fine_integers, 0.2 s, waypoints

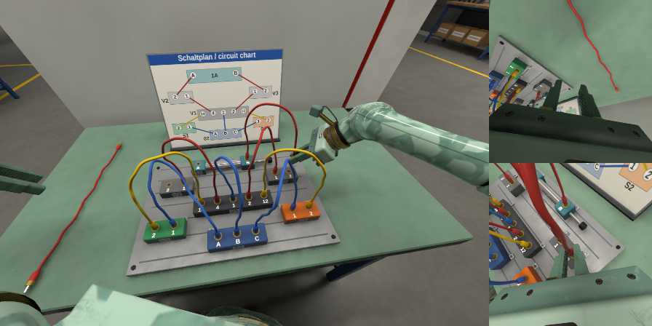R 543 -54 111, 10 62 -78, 99 -16 0, 13. L 272 519 179, 36 -23 -90, 56 83 1, 34. Base. Head 12 47. Camera 143 17 495, 66 14 -74, 21 -98 0
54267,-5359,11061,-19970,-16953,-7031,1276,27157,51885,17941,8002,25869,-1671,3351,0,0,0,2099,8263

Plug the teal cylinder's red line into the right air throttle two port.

54257,-5160,9707,-19898,-16920,-7174,0,27136,51909,17944,7999,25862,-1666,3351,4,4,1,2083,8263
